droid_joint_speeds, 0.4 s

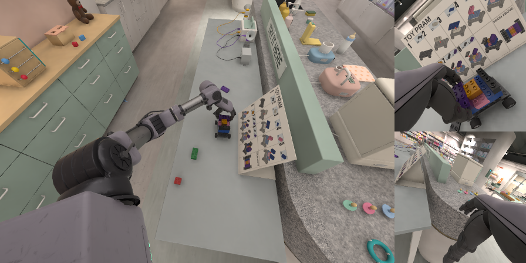R joints -33 81 136 31 -29 52, 413 -301 191, 11 24 -96, 94 30 18, 96, tips 15 -12 123, 26 105 124, 5 106 125, -16 106 122, -40 102 103. L joints 17 44 83 64 -69 -34, 536 503 90, 2 -3 -100, -89 45 -3, 57, tips 15 -11 124, 24 -83 125, 5 -83 125, -12 -43 55, -28 -40 51. Torso joints 520. Base. Head 68 57. Camera 187 65 770, 20 50 -84, 93 -37 0

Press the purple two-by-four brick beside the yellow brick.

[0.08, -0.12, 0.03, 0.14, -0.11, -0.18, 0.00, 0.000, 0.000, 0.000, 0.000, 0.000, 0.000, 0.000, 0.000, 0.000, 0.000, 0.000, 0.000, 0.000, 0.000, 0.000, 0.04, 0.00, 0.01, -0.01, -0.04, 0.02, 0.55, 0.000, 0.000, 0.000, 0.000, 0.000, 0.000, 0.000, 0.000, 0.000, 0.000, 0.000, 0.000, 0.000, 0.000, 0.000, 0.001, 0.000, 0.000, 0.000, 0.00, 0.00]
